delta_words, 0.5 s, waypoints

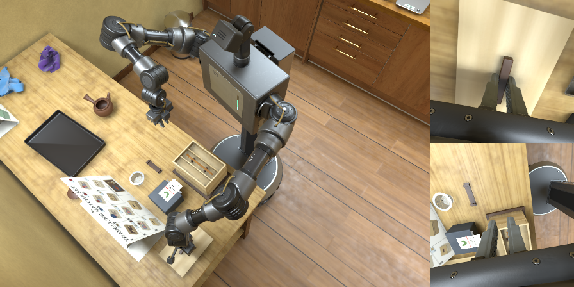R -285 1171 725, 0 100 1, 64 0 77, 17. L -202 1427 239, 0 100 0, -76 0 64, 13. Base. Camera 1453, -4 88 47, 100 5 0

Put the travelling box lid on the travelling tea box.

R right 0 L right 33 up 135 away 98 ccw 29 close 5
